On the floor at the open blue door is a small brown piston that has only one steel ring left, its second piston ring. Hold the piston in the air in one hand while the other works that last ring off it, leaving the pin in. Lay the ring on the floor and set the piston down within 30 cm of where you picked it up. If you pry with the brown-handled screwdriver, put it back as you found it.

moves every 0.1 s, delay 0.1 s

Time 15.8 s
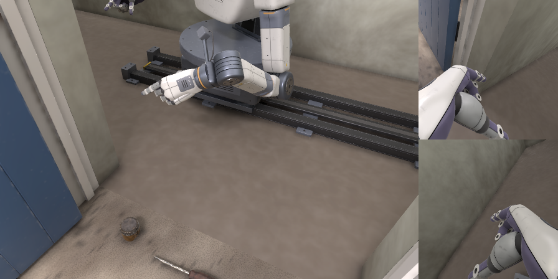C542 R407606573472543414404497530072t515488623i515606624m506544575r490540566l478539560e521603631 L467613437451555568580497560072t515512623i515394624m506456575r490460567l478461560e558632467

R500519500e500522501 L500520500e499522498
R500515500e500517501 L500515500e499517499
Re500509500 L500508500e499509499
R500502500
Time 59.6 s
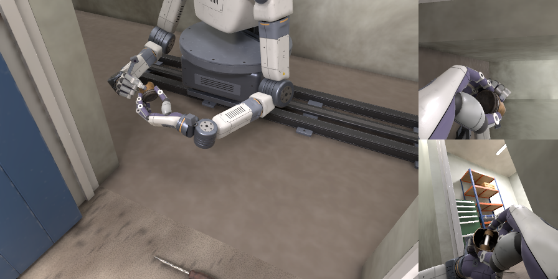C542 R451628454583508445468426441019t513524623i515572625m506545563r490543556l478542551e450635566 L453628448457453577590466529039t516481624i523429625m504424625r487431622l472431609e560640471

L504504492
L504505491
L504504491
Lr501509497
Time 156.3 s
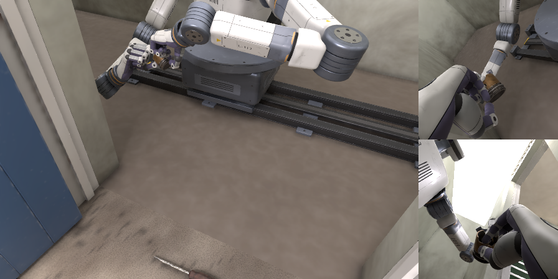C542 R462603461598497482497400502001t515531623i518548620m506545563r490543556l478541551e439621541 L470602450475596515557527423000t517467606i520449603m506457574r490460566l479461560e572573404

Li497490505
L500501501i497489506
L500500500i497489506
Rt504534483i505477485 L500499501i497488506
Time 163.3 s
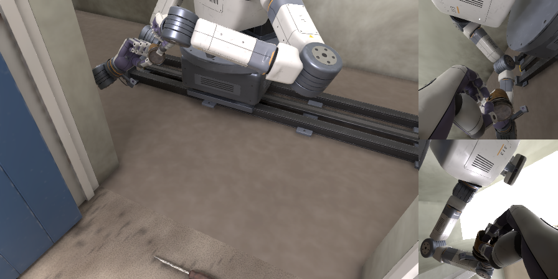C542 R459602463577481439534432564000t516534622i518550621m506545563r490543556l478541551e443627547 L465593457445575536482531407002t518465606i518441608m507457574r490460566l479461560e561583404

hold
hold
L499500499502500499500
L498501498505500497500
L497503497508500495500
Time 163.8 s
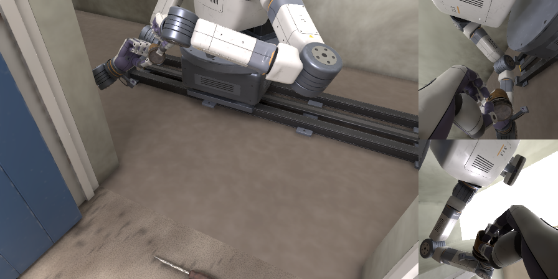C542 R459602463577480440533432565000t516534622i518550621m506545563r490543556l478541551e444627547 L465593457445575536482532407002t518465606i518441608m507457574r490460566l479461560e560583404

Rt503530486i506472479 L497504496508500495500
L497503497507500496500
hold
L499501500
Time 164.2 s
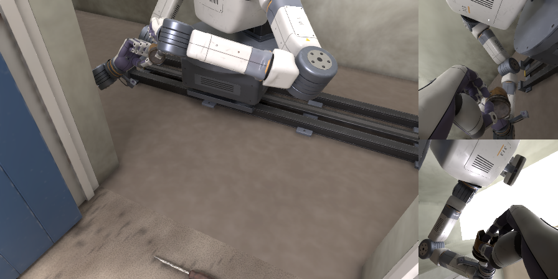C542 R459602463577480440533432565000t516534622i518550621m506545563r490543556l478541551e443627547 L464594456450574544485543411002t518465606i518441608m507457574r490460566l479461560e559586405

L499502500
hold
L499502500
L499502500
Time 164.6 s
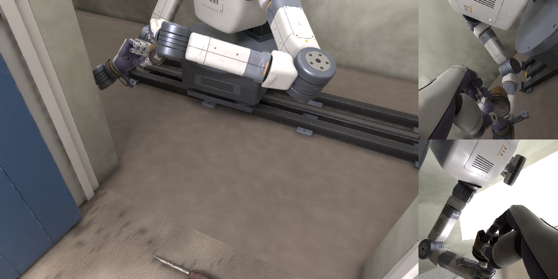C542 R459603463577480440533432565000t516534622i518550621m506545563r490543556l478541551e443627547 L463595455450574545485544411002t518465606i518441608m507457574r490460566l479461560e558586405

L499502500
L499502500
L499502500
L499502500
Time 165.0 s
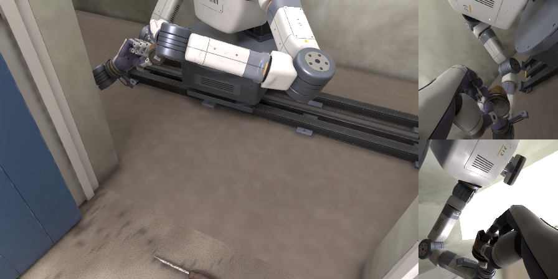C542 R459603463577480440533432565000t516534622i518550621m506545563r490543556l478541551e443627547 L463595455450574545485544411002t518465606i518441608m507457574r490460566l479461560e558587405

Li499500500
hold
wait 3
Rt503529486i507472478
hold
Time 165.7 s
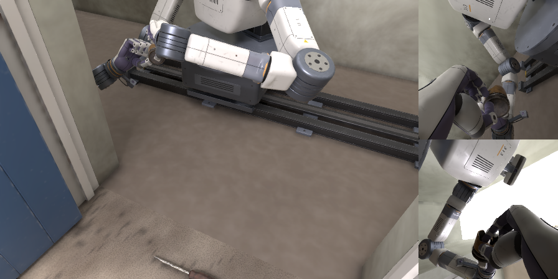C542 R459603463577480439533432565000t516534622i518550621m506545563r490543556l478541551e443627547 L463596455450574545485544411002t518465606i518440607m507457574r490460566l479461560e558587405

hold
Li500501501
Lt500496500i500500501
L499501501
L499502501i500499500
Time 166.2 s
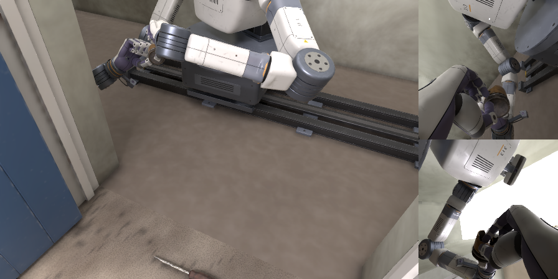C542 R459603463577480439533432565000t516533622i517549621m506545563r490543556l478541551e443627547 L463596455450574545485544411001t518465606i518440608m507457574r490460566l479461560e558587405

L499503501t500500499i500503499l500500499
L499503501t501499498i501505498m500500497r500500497l500500498
L499503501l501500497
L499503501m500500497r500500497
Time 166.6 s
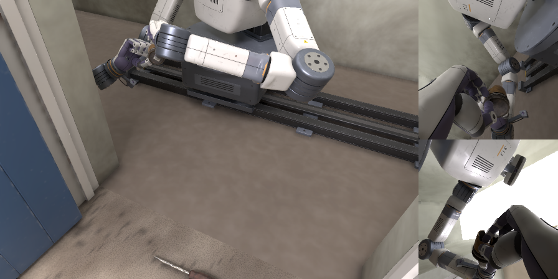C542 R459603463577481440534432565000t516533622i518549621m506545563r490543556l478541551e443627547 L463596456450574545485544411001t518464606i518440607m507457574r490460565l478461559e558587405

Rt502530487i507472478 Lt500497499m500500497r500500497l501499497
hold
Lm500500497r499499497
Ll500499498
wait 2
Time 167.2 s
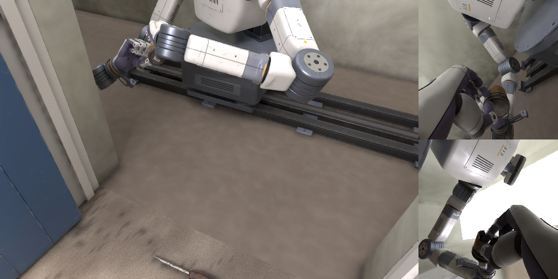C542 R459603463577481439534431565000t517533623i518549621m506545563r490543556l478541551e443627547 L463596456450574545485544411001t518465605i519441607m507457568r490459560l479459554e558587405

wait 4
L499503501m500499499
L498504501m500499500r500500501l500501501
Rt501530486i507472477 Li500503500m500500501l500501502
L498504502m500500502r500500502
L498504502
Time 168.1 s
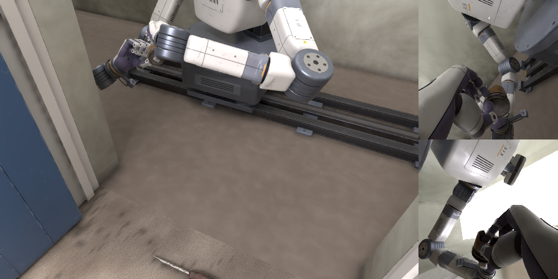C542 R458603463577481439534431564000t517533623i518549621m506545563r490543556l478541551e443627547 L462596456450574545485544411002t518465605i519441607m507456567r490459560l478460554e557587405

L498505502m500500502
R502497499
hold
hold
Lr500500501l501500501
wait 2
Lm500500501
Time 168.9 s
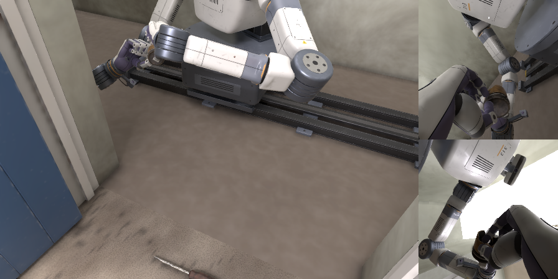C542 R458603463577481439534431564000t517533623i518549621m506545563r490543556l478541551e443627547 L462596456450574545485544411001t518465605i518441607m507456571r490459562l479460557e557587405

Rt500530487i507472477
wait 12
Rt499530487i507471477 Lt500498500i500502500
Lt500500499i500501500
Lt500501500i500499500
hold
Li500500501
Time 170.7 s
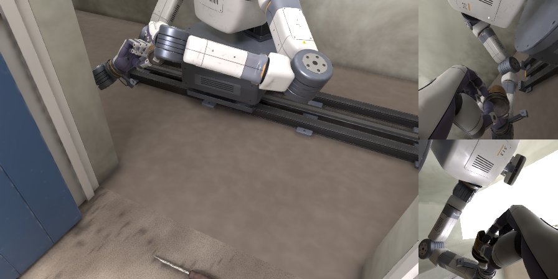C542 R458603463577481439534431564000t516533623i518549621m506545563r490543556l478541551e443627547 L462597456450574545485544411002t518465605i518440605m507456571r490459562l479460557e557588405

hold
Lt500499501i499499502m499500503r500501503l500501503
Lt500497499i500501501m500500502r500501502l500501502
Lm499500500l500500501
Lm500500499r500500499l500499499
Lm500500499
hold
Ll501500499
hold
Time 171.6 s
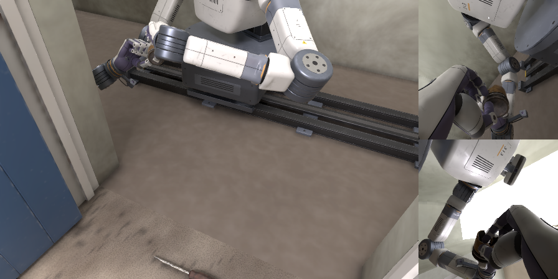C542 R458603463577481439534431564000t516533623i518549621m506545563r490543556l478541551e443627547 L462597456450574545485544411003t518465605i518439605m506456572r490460564l479460557e557588405

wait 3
L499503501498499500500
L499504501496497499500
L499504501494497499500
L499504501494497499500
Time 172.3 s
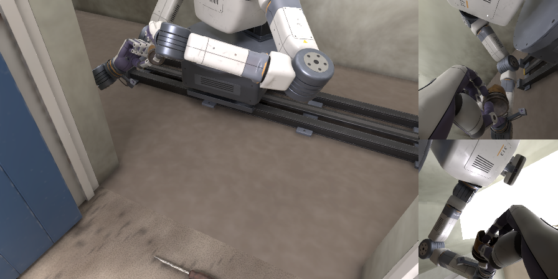C542 R458603463577481439534431564000t516532623i518549621m506545563r490543556l478541551e443627547 L462597456450576542487541410003t518465605i519439605m506456572r490460564l479460557e558587405

L498503501494497500500
L498504501494497500500
L498504501494497499500
L498504500495497499500
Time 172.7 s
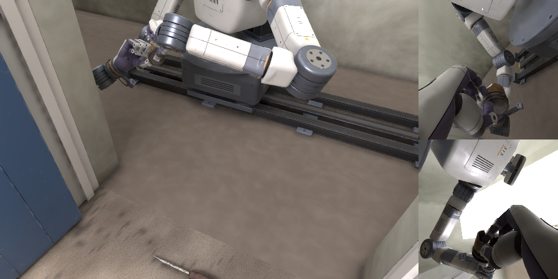C542 R458603463577481439534431564000t516532623i518549621m506545563r490543556l478541551e443627547 L462597456449579533491534406002t518465605i519440604m506456571r490460564l479460557e558585404

hold
Rt498530486 L499504500498499500500
hold
hold
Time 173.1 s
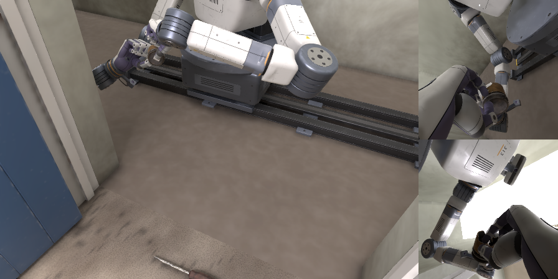C542 R458603463577481439534431564000t516532623i518548621m506545563r490543556l478541551e443627547 L462597456449581529493530405002t518465605i519440604m506456571r490460564l479460557e558584404

Li502507502
Li502508502
hold
Lt500495498i500504502
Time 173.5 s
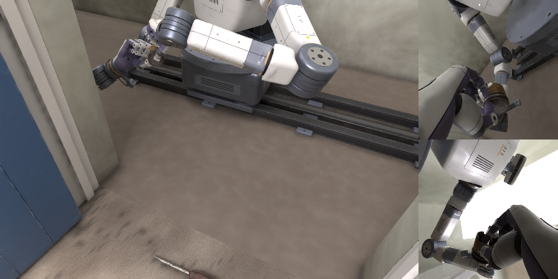C542 R458603463577481439534431564000t516532623i518548621m506545563r490543556l478541551e443627547 L462597456449581529493530405002t518467606i521443605m506456571r490460564l479460557e558583404

hold
Lt500494497i500503501r500499499
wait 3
Lt500495498i498501501m500500502r500501502l500501502
Lm500500501l500500501
Lr500500501
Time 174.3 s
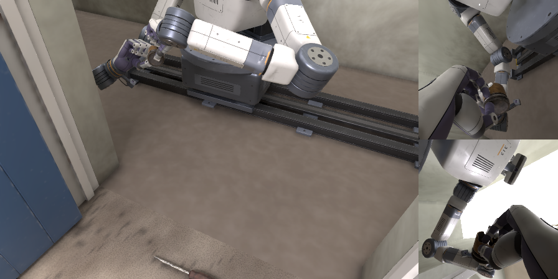C542 R458603463577481439534431564000t516532623i518548620m506545563r490543556l478541551e443627548 L462597456449581529493530405002t518467607i520444605m506456572r490459563l479461557e559583404

Lm500500499r500499499
hold
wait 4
Lt495495509i502508501m500500499l500500499
Lt496493509
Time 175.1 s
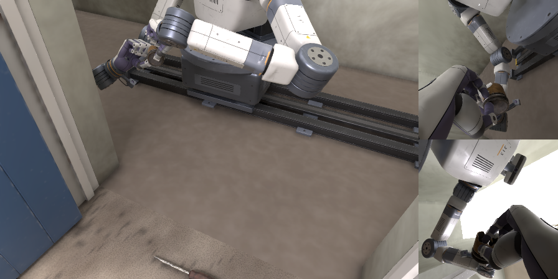C542 R458603463577481439534431564000t517532623i518548620m506545563r490543556l478541551e443627548 L462597455449581529493530405002t517467607i519443605m506456572r490459564l479460558e559583404

Rt504535482i505478485 Lt496492506
Lt500488499i500505501
Lt501486496
Lt502486495i500504501
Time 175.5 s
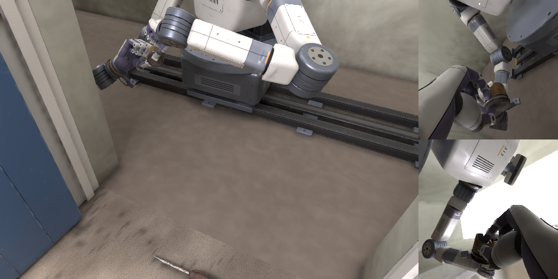C542 R458603464577481439534431564000t519533622i518549621m506545563r490543556l478541551e443627548 L462597455449581529494530405002t513469618i521448607m506456571r490459563l478460557e559583404

Li500503501
Lt502486495i500503501
Lt502486495
Lt503485495i500503502
Li500502502
Lt503485494
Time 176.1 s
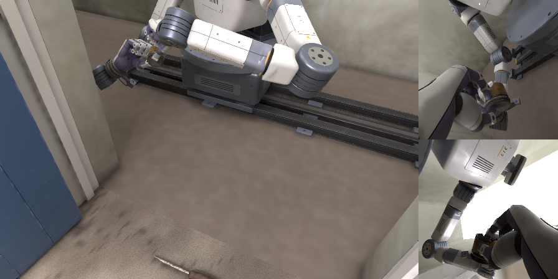C542 R458604464577481439534431564000t519533622i518549621m506545563r490543556l478541551e443627548 L462597455449581529494530405002t514469619i521448608m506456571r490459563l478460557e559583404

Lt503485494
Lt504485494i500501502
hold
Lt504484494
Li500501503
hold
L499504503t501514504i500507495m500500502r500501502l500500502
L500503503t502498501i501515489m500500499r500500499l501500500
L501502502t503479494i502519484m500500497r500500497l501499498
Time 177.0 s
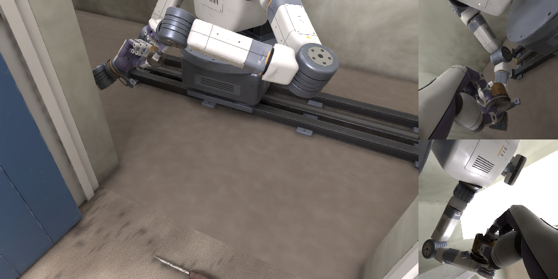C542 R458603464577481439534431564000t520533622i518550621m506545563r490543556l478541551e443627548 L462597455449581529494530405003t516471620i522450608m506456571r490459564l478460557e558583404

L501501500i502514488
L501500500t504475488i503515487m500500497r500500497l500500498
L501499500t504475487i503514489m500500497r500500497l500500498
L501498500m500500497l500500498
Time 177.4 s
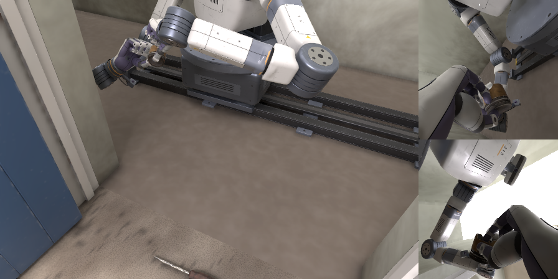C542 R459603463577481439534431564000t520534622i517551622m506545563r490543556l478541551e443627547 L462597456449581529494529405005t515476621i521455604m506456568r490459561l479460555e559583404

L502497499m500500497r500499497l500499498
L502497499
Lm500499498l500499498
Lr499499498
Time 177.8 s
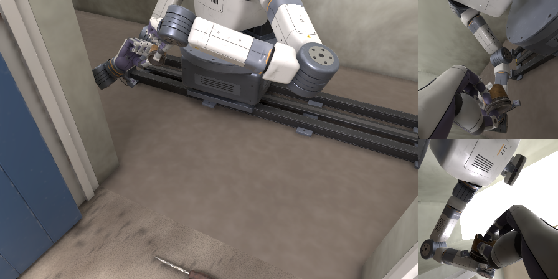C542 R459602463577481440533432565000t520534622i517551622m506545563r490543556l478541551e444627547 L463596456449581529493529405006t515477620i521456604m506456564r490459557l478459553e559583404

hold
hold
L501498500501501500500t503475488i503514489r500499500e501497499
L501498501502501500500
L501498501503501501500
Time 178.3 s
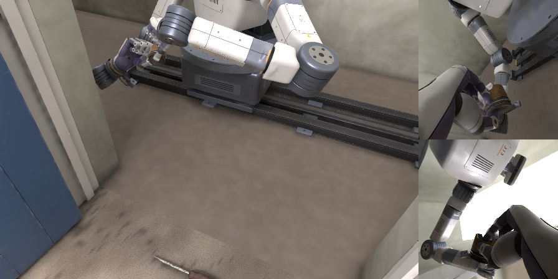C542 R459602463577480440533432565000t520534622i517551622m506545563r490543556l478541551e444627547 L463596456449581529493530405006t515477619i521456604m506455563r490458556l478458551e559583403

L501498501503501501500
L501498502502502500500
L501498502502502500500
L501498502
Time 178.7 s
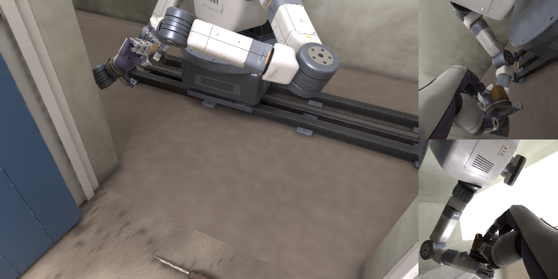C542 R459602463577480440533432565000t520535622i517551622m506545563r490543556l478541551e444627547 L463596457449580532491533406008t515479619i521457603m506455563r490457556l478458551e559583404

hold
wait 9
L501499501502501500500
L500499502504502501500
L500500502505503501500
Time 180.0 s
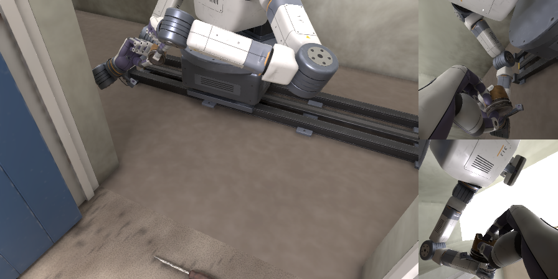C542 R459602463577480440533432565000t520535622i517552622m506545563r490543556l478541551e444627547 L463595457449579534491534406008t515479619i521458603m506455563r490457556l478458551e558583404

L501500503505503500500
L501500503505503500500
L500500503505503501500i503512489
hold
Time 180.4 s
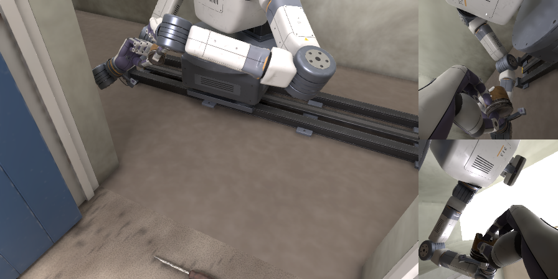C542 R459602463577480440533432565000t520535622i517552622m506545563r490543556l478541551e443627547 L462595457450577540488539409009t515480619i521458603m506455563r490457556l478458551e558585404

L500501503502502500500
hold
hold
R500500500 L500500500500500500500
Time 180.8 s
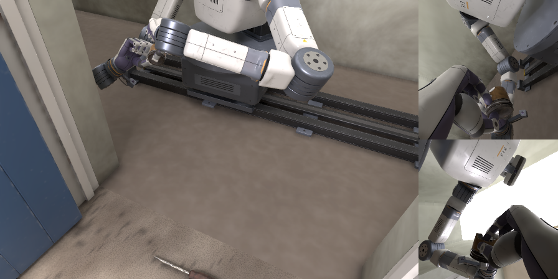C542 R459602464577480440533432565000t520535622i517552622m506545563r490543556l478541551e443627547 L462596458450576543486541410009t515480618i521458603m506455563r490457556l478458551e557586404

hold
Li503513488
hold
hold
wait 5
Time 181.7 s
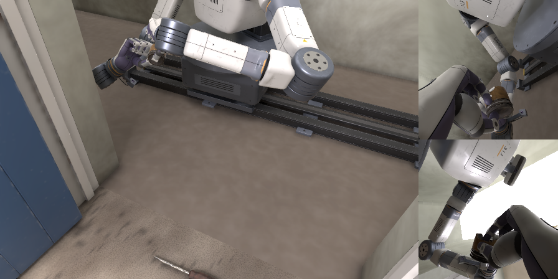C542 R459602464577481439534432565000t520535622i517552622m506545563r490543556l478541551e444627547 L462596457450576542486541410009t515480618i521458603m506455563r490457556l478458551e557586404

hold
hold
hold
hold
Li503513487
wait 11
Li504513487
hold
hold
hold
Li504513486
hold
Lt503472490i504513487
Lt500486496i502507494
Lt500500501i500500501
Lt500501503i499498501
Lt500501504i499496501
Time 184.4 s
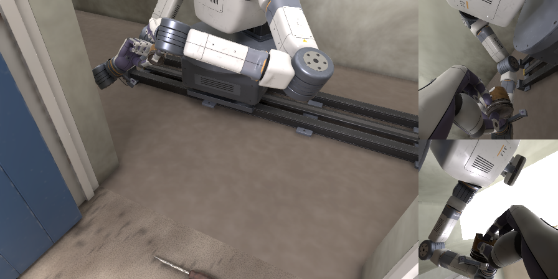C542 R459603464577481439534432565000t520535622i517552622m506545563r490543556l478541551e444627547 L462595458450576542486541410011t515482619i521457604m507455563r490457556l478458551e557586404

Lt501508505i498483502m500500502r500501502l500501501
Lt501516504i496472503m500503504r500503504l501503503
Lt503516502i497478502m500501507r500502506l501502505
Lt500506500i498485501m500500506r500501504
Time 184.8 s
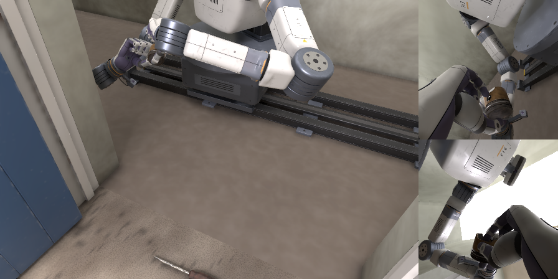C542 R459602464577480440533432565000t519535622i517552622m506545563r490543556l478541551e444627547 L462596458450576543486541410033t516494625i518435607m507457566r490460559l479461554e557586404

Lt499498498m500499506l500500502
Lt497494494r500500502l500500502
L501498498t497492489r500500502
L503495496t500492487i500499500m500500501r500500502
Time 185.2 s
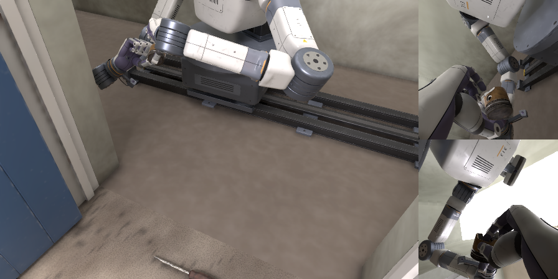C542 R459602464577480440533432565000t519535622i517552622m506545563r490543556l478541551e444627547 L462595458450576543486541410037t515493621i516426607m507457573r490460563l478461557e557586404

L505493494t502492488r500500502l500500502
L505493493t502493493r500500502
L505493493t501496496
L504493493
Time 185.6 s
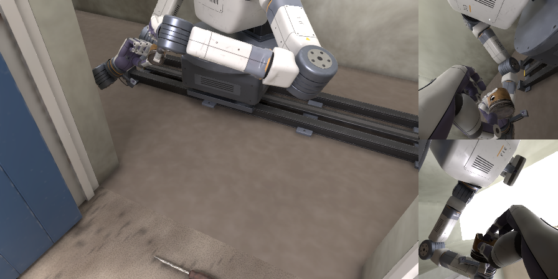C542 R459602464577480440533432565000t519535622i517552622m506545563r490543556l478541551e444627547 L464593455450576543486541410027t516483608i516425607m507457574r490460566l478461559e559585404

L503495495t500499499l501500500
L502498498
hold
hold
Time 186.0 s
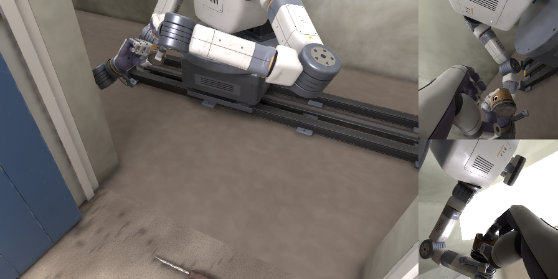C542 R459602464577480440533432565000t519535622i517552622m506545563r490543556l478541551e444627547 L465591453450576543486541410026t516481606i516425607m507457574r490460566l479461559e560584404

L500499499
L505493495
L512486490
L523481484
L531481480
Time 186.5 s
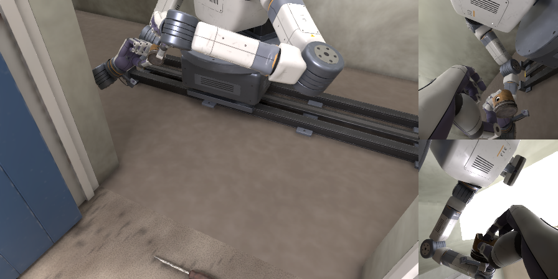C542 R459602464577480440533432565000t519535622i517552622m506545563r490543556l478541551e444627547 L468588451450576543486541410026t516481606i516425607m507457574r490460566l479461559e562582404

L536483477
L537486477
L534488479
L528490483
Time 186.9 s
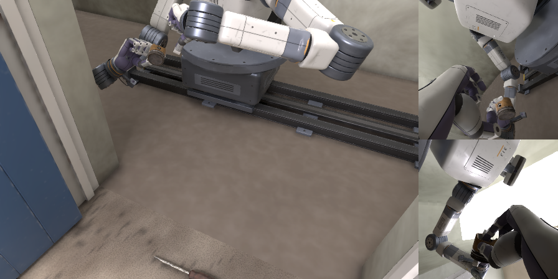C542 R459602464577480440533432565000t519535622i517552622m506545563r490543556l478541551e444627547 L482581443450575542486541410026t516481606i516425607m507457574r490460566l479461559e577571406

L520493488
L515496491
L508498495
hold
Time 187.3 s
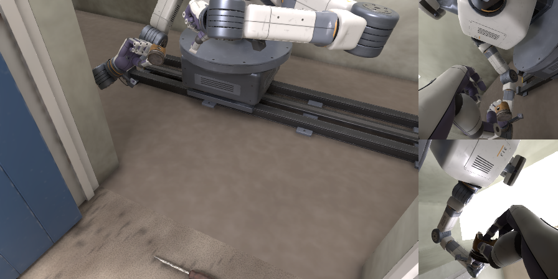C542 R459602464577480440533432565000t519535622i517552622m506545563r490543556l478541551e444627547 L491578437450575543486541410026t516481606i516425607m507457574r490460566l479461559e586560409

hold
hold
B498503500
B493512500
